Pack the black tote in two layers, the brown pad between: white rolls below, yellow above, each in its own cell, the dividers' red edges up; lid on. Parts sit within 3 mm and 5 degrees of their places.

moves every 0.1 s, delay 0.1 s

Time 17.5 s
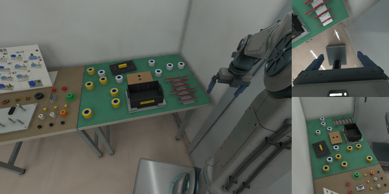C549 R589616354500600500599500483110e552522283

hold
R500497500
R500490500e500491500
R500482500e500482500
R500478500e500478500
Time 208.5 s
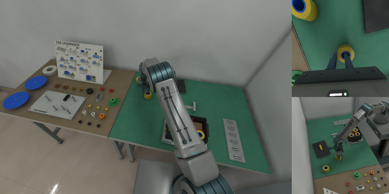C549 R500685418500600500597500477024e513580344

hold
R501500500500500500497
hold
hold
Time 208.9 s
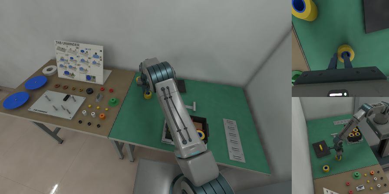C549 R500685418500600500597500477019e513580344

hold
R500491499
R500480499500500500496
R502467498500500500509
R507462493
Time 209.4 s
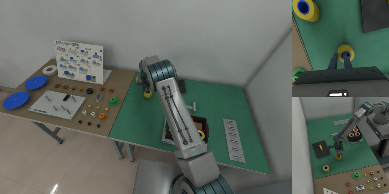C549 R500679418500600500597500477019e513577343

R520463482
R533469469
R541477462
R543484459e517461474
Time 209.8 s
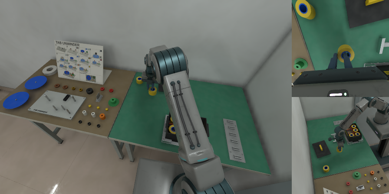C549 R510664408499600501597501477019e517561335

R544488458
R544489457
R545490458
R545491458
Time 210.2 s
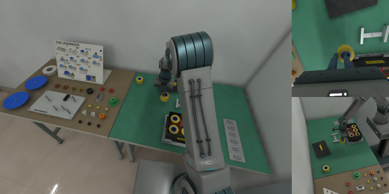C549 R529659390499600500597501477019e526545324

R544491458499500499500
R544490458
R544491458
R543491459
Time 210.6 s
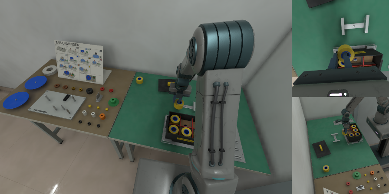C549 R548655371500600500597500477019e536535313

R540493462
R536496466
R531499471
R526502475
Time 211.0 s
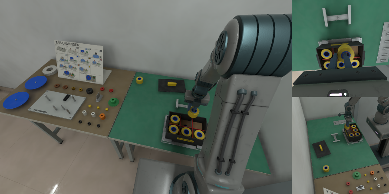C549 R565653355500600500597500477019e544529302

R521507481
R515510486
R508510492
R504508497
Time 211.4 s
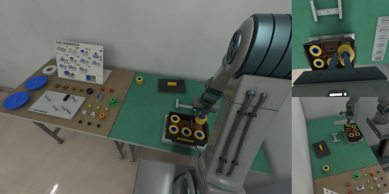C549 R573656348500600500597500477019e548528300

R501505499
hold
hold
hold
hold
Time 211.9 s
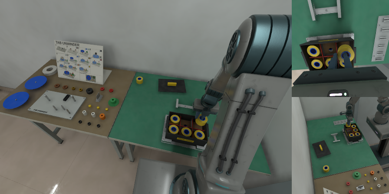C549 R573658347500600500597500477019e549528302

R501508501
R501516501
R501522501
R500524500
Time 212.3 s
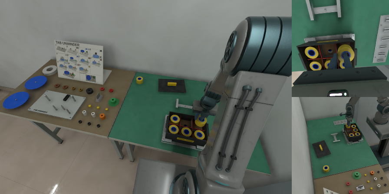C549 R574663348500600499597500477019e550530304

R500522500
R500518500
R500512500
R500507500
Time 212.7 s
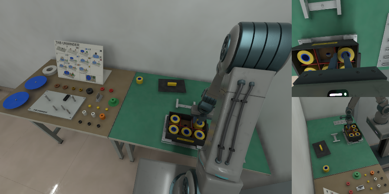C549 R574672347500600499597500477019e553535312

R500503500
R500501500
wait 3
R500501500500500500510
R500502500500500500503
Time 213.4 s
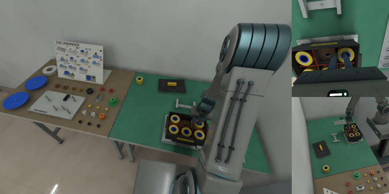C549 R574673348500600500597500477019e553536314

hold
R500501500
R500501500
hold
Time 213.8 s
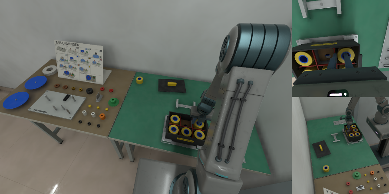C549 R574673348500600500597500477022e553536314

R500496500
R500490501500500500505
R498484502
R494480506
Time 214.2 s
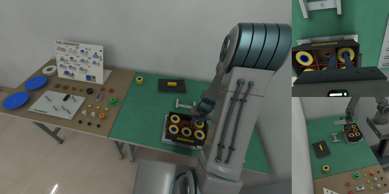C549 R574672348500600500597500477027e553535313

R483480515
R473482525
R462489534
R456497540
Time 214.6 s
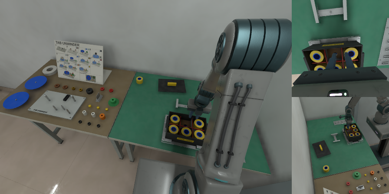C549 R567663354500600500597500477027e547532309

R453503543e471514521
R453506543
R453507543
R453507543
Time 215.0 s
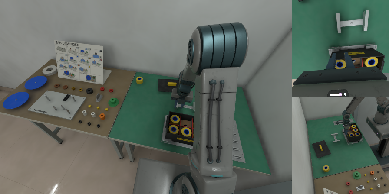C549 R547664372500600499597499477027e535538317

R453506543
R453506543
R453507543
R453507543
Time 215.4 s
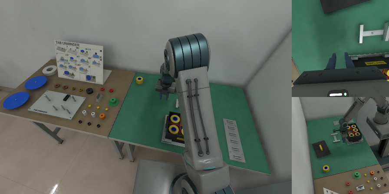C549 R527666391501600499597499477027e524549327

R454507542
R455507541
R458508539
R462508536
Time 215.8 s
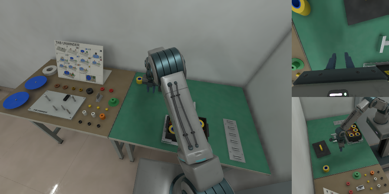C549 R507669410501600499597499477027e514564336

R467509531
R472510526
R479512520
R485512515
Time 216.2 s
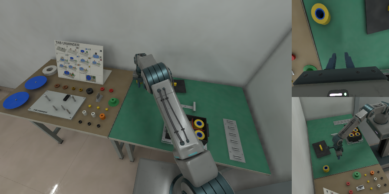C549 R492673423501600499597499477027e509583344

R492511509
R496509504
R499505502
hold
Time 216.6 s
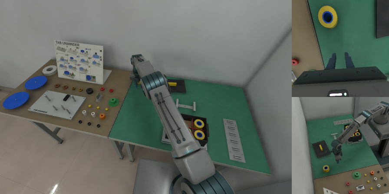C549 R487678428501600499597499477027e508594346

hold
hold
B501500500
B509500500
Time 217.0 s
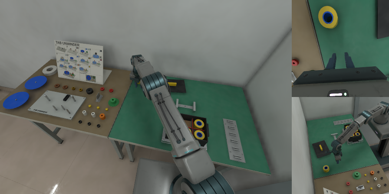C549 R487679428500600500597499477027e508594347

R500500500 B524500500
B539500500
R501502502500500500500 B549500500
B550500500
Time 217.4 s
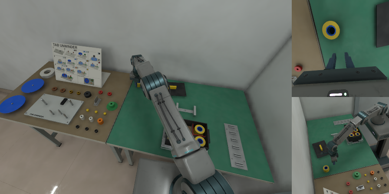C549 R487679428501600500597500477027e508594344

B544500500
B532500500
B516500500
hold
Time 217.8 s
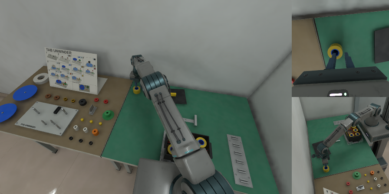C550 R487679428500600500597500477027e508594345

hold
hold
hold
R500500500
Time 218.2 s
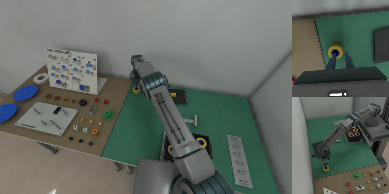C549 R487679428501600500597500477027e508594346

hold
hold
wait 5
R500504500
R500508500
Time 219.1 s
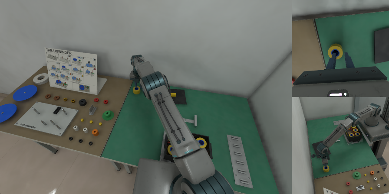C549 R487679428501600500597500477027e508594346

R500510500
R500510500500500501500
R500509500
R500507500
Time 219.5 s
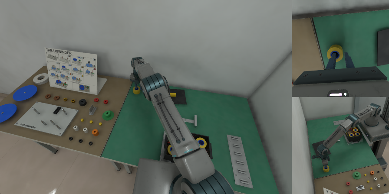C549 R487683428500600500597500477027e508596347

R500504500
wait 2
R500500500500500500497
R500500500500500500496
hold
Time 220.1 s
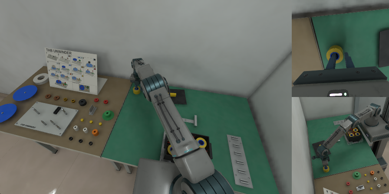C549 R487685428500600500597500478027e508597347

hold
R500500500500500500497
hold
R500500500500500500497
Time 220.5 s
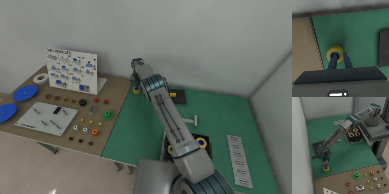C549 R487685428500600500597500478021e508597347

hold
hold
hold
hold
R500499500500500500496
R500499500500500500509
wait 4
R500491500
R501480499
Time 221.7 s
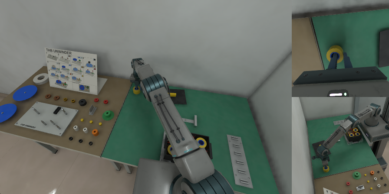C549 R487684428500600500597500478020e508598347

R504470496
R508465491
R519469479
R530477466
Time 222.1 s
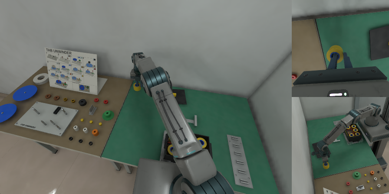C549 R490672425500600501597501478020e509587345

R537484458
R539488456
R540491455499500499500
R540492455
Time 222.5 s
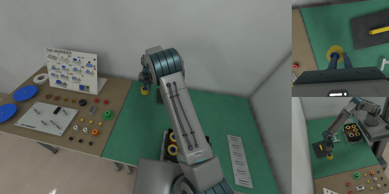C549 R505665407499600501597501477020e514562334

R541492455
R541493455
R540493455
R540492455
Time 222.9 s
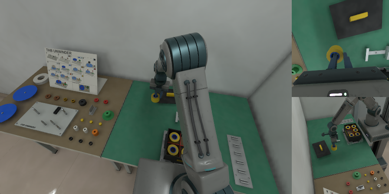C549 R523662387500600500597500478020e522546324

R540492455
R540492455
R540493456
R539493457
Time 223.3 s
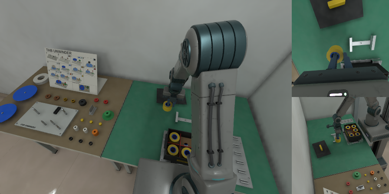C549 R540659368500600500597500477020e532535312

R536494460
R532495464
R528497469
R524498473
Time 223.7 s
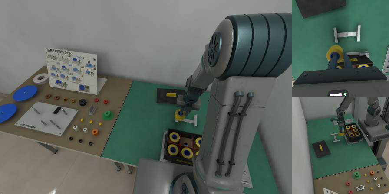C549 R555657351500600500597500477020e540528301

R520500478
R516501483
R510503489
R506505493
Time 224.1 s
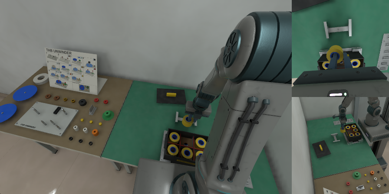C549 R563657342500600500597500477020e544526296

hold
R501501499
hold
hold
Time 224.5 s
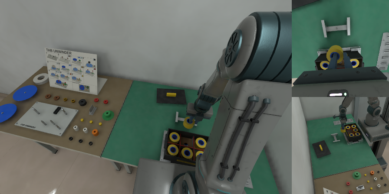C549 R564658341500600500597500477020e545526296

B499500500
B491500500
B477500500
B463500500
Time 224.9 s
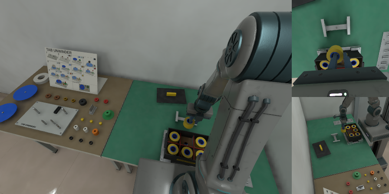C550 R564658340500600499597500477020e545526297

B457500500
B461500500
B474500500
hold
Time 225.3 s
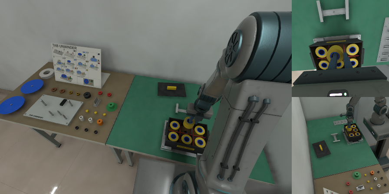C549 R564658341500600500597500477020e546526299

hold
hold
hold
hold
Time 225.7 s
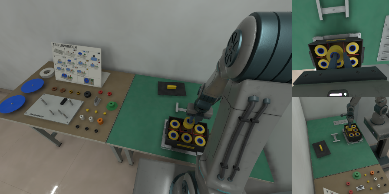C549 R564658341500600500597500477020e545526296

hold
hold
hold
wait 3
R500505500
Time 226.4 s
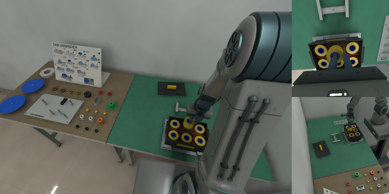C549 R564658341500600500597500477020e545526296

R500512501
R500517501
R500520501
R500520500
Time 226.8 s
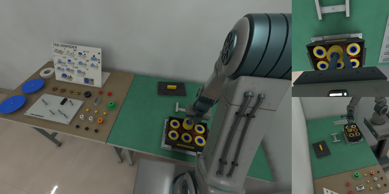C549 R564663341500600500597500477020e546528301

R500518500
R500514499
R500511499
R500508500
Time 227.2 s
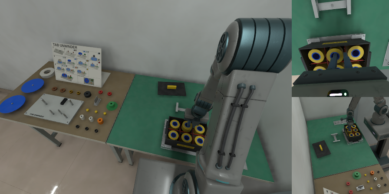C549 R564671341500600500597500477020e548532308

R500505500
R500503500
hold
hold
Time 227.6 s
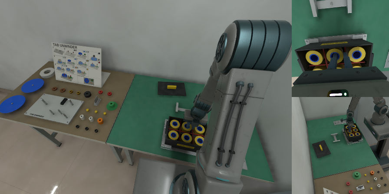C549 R564673341500600500597500478020e549533310

hold
hold
R500500500
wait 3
R500500500500500500510
R500501500500500500503
R500502500
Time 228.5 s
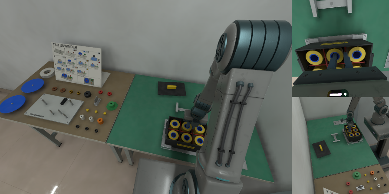C549 R564673341500600500597500478030e549533310

hold
R500501500
R500501500
R500499500
R500495500
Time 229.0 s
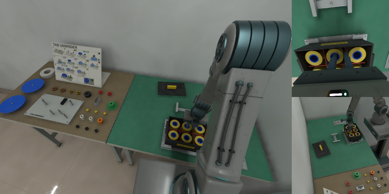C549 R564674341500600500597500478023e549534311

R500489500
R500485499
R500483499
R500483500
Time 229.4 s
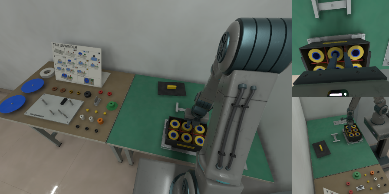C549 R564669341500600500597500478023e548531307

R500485501
R501489500
R501493500
R500497500
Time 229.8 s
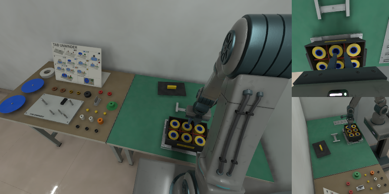C549 R564663341500600500597500477023e546528301

hold
hold
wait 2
R499494506500503500514
R498488513500506500500
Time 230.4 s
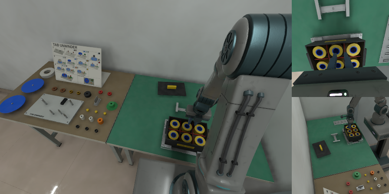C549 R564662341500600500597500477023e546528301

R497490525500511500500
R495495536500515500500
R494501548500520500500
R493504554500523500500
